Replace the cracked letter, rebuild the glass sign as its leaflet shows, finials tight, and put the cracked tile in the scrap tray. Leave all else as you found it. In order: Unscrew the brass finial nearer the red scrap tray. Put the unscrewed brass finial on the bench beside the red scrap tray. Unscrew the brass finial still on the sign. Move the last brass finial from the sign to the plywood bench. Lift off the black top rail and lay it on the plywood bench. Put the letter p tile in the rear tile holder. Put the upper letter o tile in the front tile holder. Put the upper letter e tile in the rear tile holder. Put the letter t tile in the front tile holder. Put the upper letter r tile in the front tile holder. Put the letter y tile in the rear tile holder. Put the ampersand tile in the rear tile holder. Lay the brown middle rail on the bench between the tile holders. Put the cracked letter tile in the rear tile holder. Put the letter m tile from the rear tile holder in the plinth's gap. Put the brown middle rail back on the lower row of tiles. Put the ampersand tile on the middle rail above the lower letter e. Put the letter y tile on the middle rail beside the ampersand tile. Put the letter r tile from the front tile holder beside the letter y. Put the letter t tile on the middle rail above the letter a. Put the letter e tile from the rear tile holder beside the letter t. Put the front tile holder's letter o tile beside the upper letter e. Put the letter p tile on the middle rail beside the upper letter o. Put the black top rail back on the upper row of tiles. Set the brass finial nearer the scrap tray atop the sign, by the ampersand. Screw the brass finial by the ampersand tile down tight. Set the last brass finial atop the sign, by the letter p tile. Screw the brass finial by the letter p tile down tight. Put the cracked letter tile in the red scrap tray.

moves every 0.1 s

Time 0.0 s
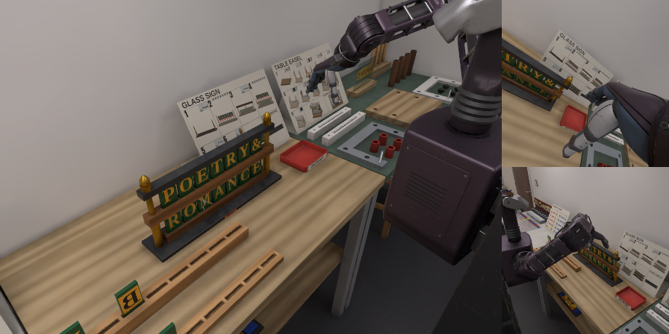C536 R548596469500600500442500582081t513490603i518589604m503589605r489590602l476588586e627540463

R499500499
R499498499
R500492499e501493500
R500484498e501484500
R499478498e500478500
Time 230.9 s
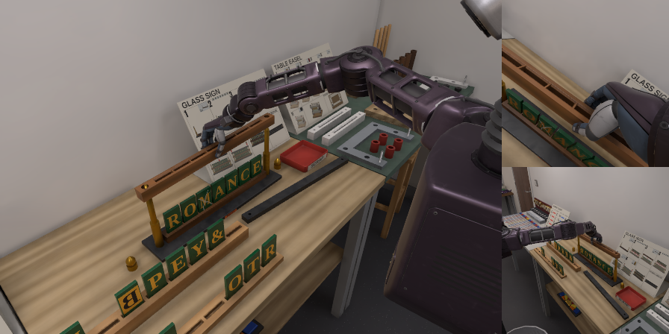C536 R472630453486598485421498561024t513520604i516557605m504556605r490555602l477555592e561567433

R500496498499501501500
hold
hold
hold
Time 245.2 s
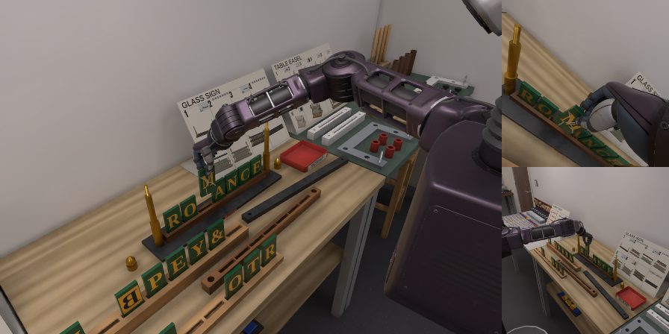C536 R471636437499600501427499568003t513531605i520548605m505547606r492536547l482535543e550568428

R535525462500499499500
R533528463
R528527468
R522523475
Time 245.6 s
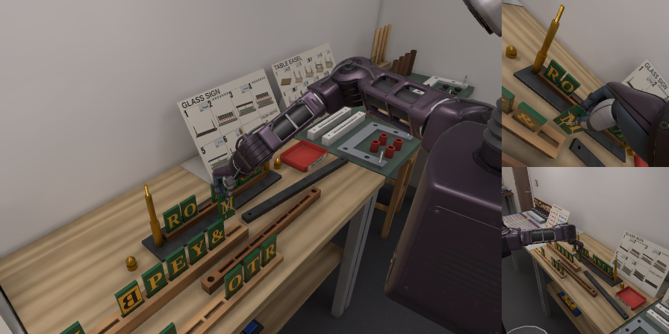C536 R483647423500600501426499568003t513531605i520548605m505546606r492536547l482535543e556572432

R515517483e503509501
R508509490e500503500
R503503495
hold
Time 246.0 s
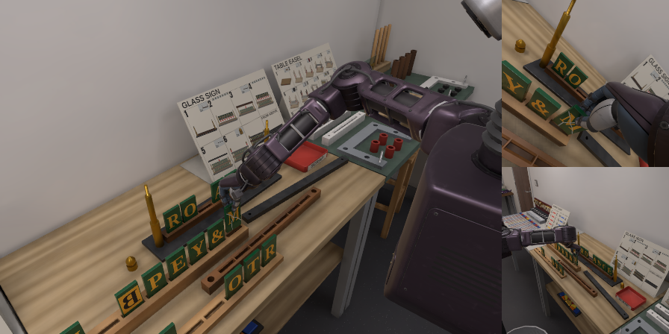C536 R486651420500600501426499568003t513531605i520548605m505546606r492536547l482535543e557575432

R500499499
hold
hold
R500501498501497500500
R501503496503494500500
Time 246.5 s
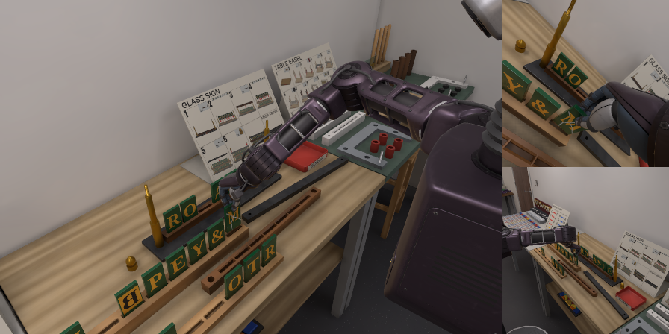C536 R486651420500600501426499567003t513531605i520548605m505546606r492536547l482535543e557575432

R501504496503493500500
R501503497502495500500
hold
hold
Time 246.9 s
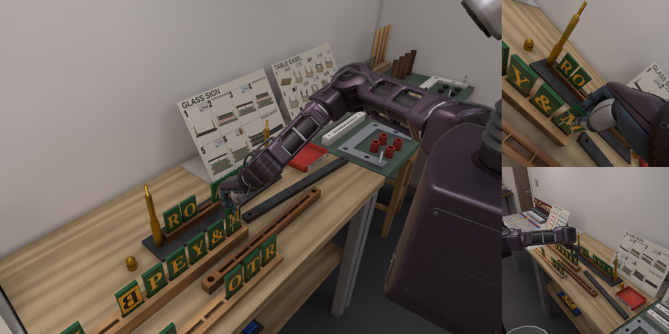C536 R487653419500600504421497561003t513531605i520548605m505546606r492536547l482535543e557576432

hold
R500500499501500500500
R500502499502500500500
R500505498t499512496m500492496
R500508498
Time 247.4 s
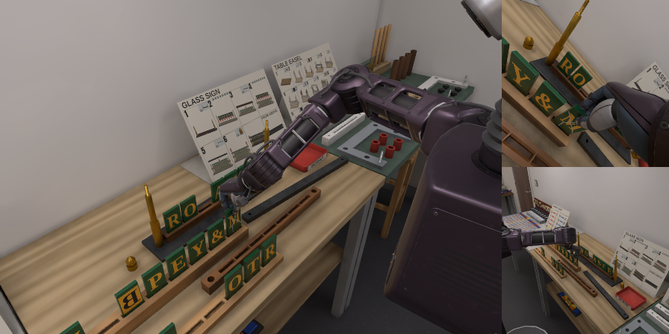C536 R487654420500600506421497561003t513531605i520548605m505546606r492536547l482535543e557577432

R500509498
R500508498
R501505498
hold
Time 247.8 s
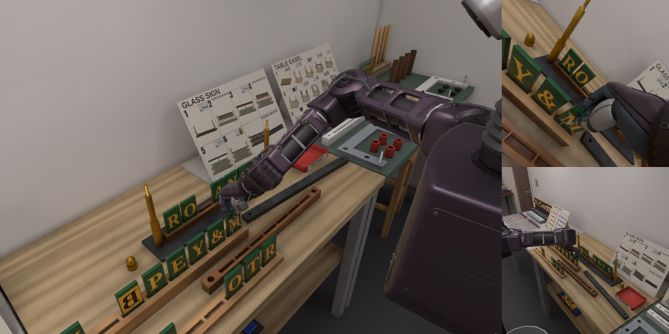C536 R487657419500600506421496561003t513531605i520548605m505546606r492536547l482535543e556579431

hold
R500501499
hold
Rt500506498i500498499m500496498
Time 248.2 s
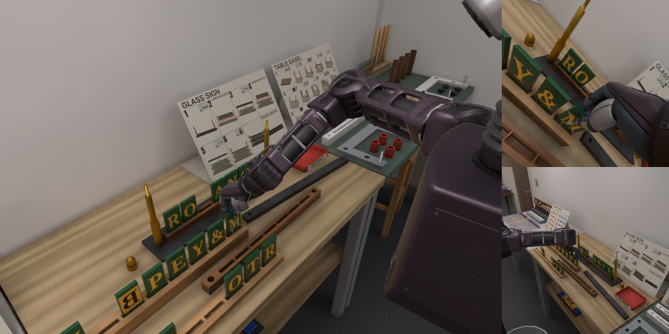C536 R487657419500600506421496561003t513531605i520548605m505546606r492536547l482535543e556579431

Rt500499500i500500501m500499500
Rt500498500i500502500m500502500
Rt500496500i500504500m500505500
Rt500491499i500510499m500512499r500500501l500500501
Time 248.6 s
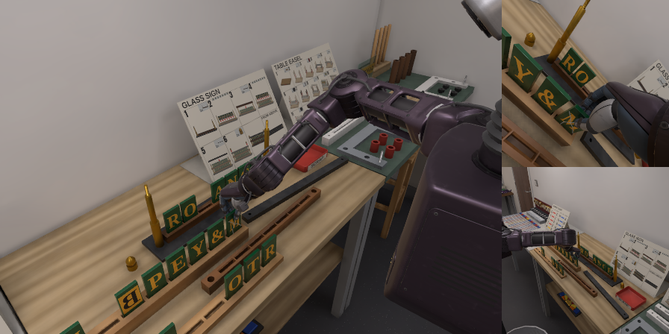C536 R487657419500600506421497561010t513527605i520550605m505550606r492536547l482535543e556579431

Rt500489499i500512500m500513499r500498503l501498502
Rt500492499i500508500m500509499r500499505l500498504
Ri500503500m500503500r500499503l500499503
R500499499t500499500l500500502
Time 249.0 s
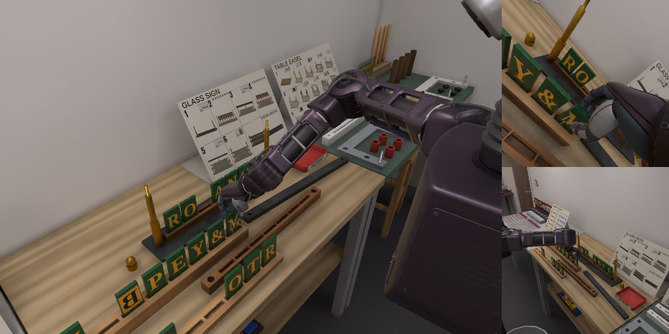C536 R487657419500600506421497561029t513518604i520560605m505560605r492534551l482533547e556579431

Rr500500502l500500501
Rt500501500l500500501
Rl500500501
R500495499r500500502l500500501
R500489499l500500501
R500485498r500500502l501500502
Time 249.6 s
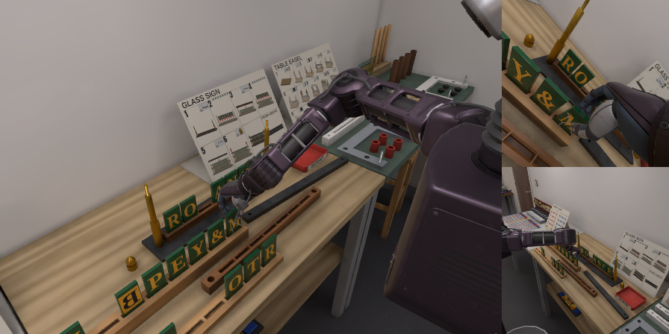C536 R487655420500600506421496561028t513519604i520560605m505560605r492534554l482533548e557578431

R500487498e501489501
R500491498
hold
hold
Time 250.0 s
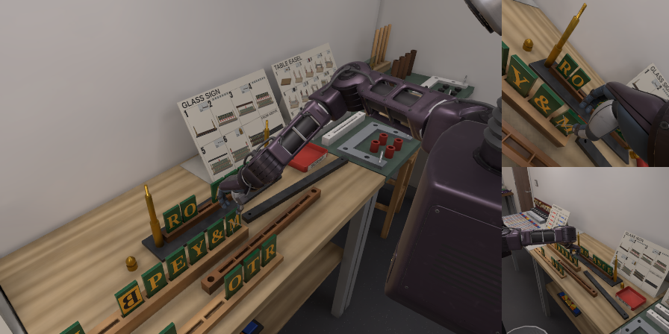C536 R487652419500600506421496561028t513519604i520560605m505560605r492534555l482533550e557575432

hold
R500497499
R500491499e501491500
R500482499e501482500
R501476498e500476500
